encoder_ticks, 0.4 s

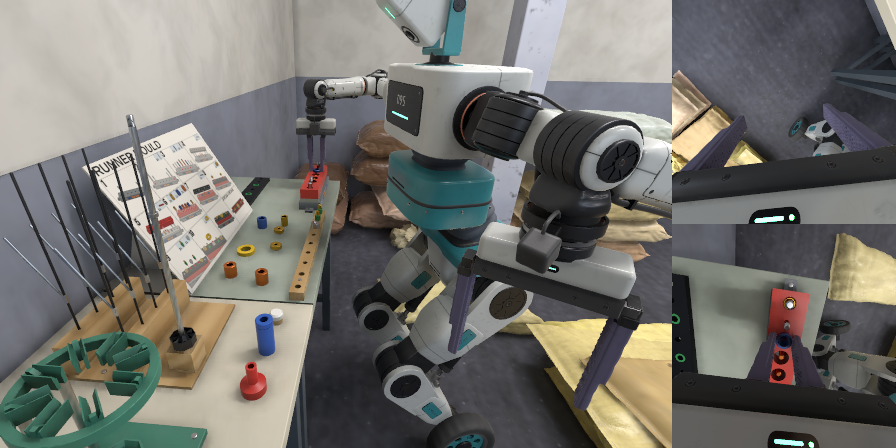R joints 90 100 -90 132 -90 91 -42, 280 -409 82, 0 0 -100, -96 28 0, 26. L joints 107 126 -91 127 -90 106 -134, 180 520 116, 0 0 -100, 71 -71 0, 128. Torso joints 235. Base. Camera 450 772 450, -18 -88 -44, -98 19 1
3073,3187,1028,3548,1029,3078,1568,26,3266,3484,1015,3493,1019,3256,522,128,235,0,0,2048

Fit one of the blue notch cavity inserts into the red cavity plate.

3072,3192,1028,3552,1026,3073,1567,39,3266,3484,1014,3493,1019,3256,522,128,235,0,0,2048
